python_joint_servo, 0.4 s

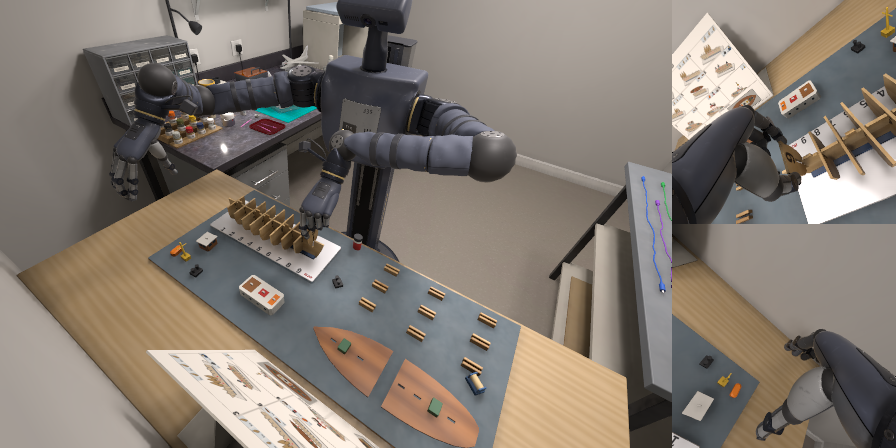R joints 77 51 -51 94 -119 88 -147, 618 -304 234, 0 0 -100, 100 0 0, 96, tips 15 -12 123, 21 106 124, 4 106 125, -13 107 122, -28 104 102. L joints 104 28 -104 125 57 -81 99, 467 41 127, 3 0 -100, -100 6 -3, 26, tips 14 -18 124, 15 -73 125, 6 -46 63, -10 -43 56, -22 -41 51. Torso joints 619. Base. Camera 963 327 671, -67 -30 -67, -45 89 6
right.servo_j([1.343, 0.890, -0.890, 1.639, -2.077, 1.544, -2.571])
right.gripper.move(0.096)
right.move_thumb(0.015, -0.012, 0.123)
right.move_index(0.021, 0.106, 0.124)
right.move_middle(0.004, 0.106, 0.125)
right.move_ring(-0.013, 0.107, 0.122)
right.move_little(-0.028, 0.104, 0.102)
left.servo_j([1.818, 0.497, -1.818, 2.184, 0.996, -1.405, 1.731])
left.gripper.move(0.026)
left.move_thumb(0.014, -0.018, 0.124)
left.move_index(0.015, -0.073, 0.125)
left.move_middle(0.006, -0.046, 0.063)
left.move_ring(-0.010, -0.043, 0.056)
left.move_little(-0.022, -0.041, 0.051)
torso.move(0.619)
base.move(0.000, 0.000, 0.000)

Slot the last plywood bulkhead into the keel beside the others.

left.servo_j([1.774, 0.486, -1.872, 2.182, 0.917, -1.383, 1.771])
left.gripper.move(0.011)
left.move_thumb(0.015, -0.033, 0.121)
left.move_index(0.016, -0.059, 0.122)
left.move_ring(-0.010, -0.044, 0.055)
left.move_little(-0.021, -0.041, 0.051)
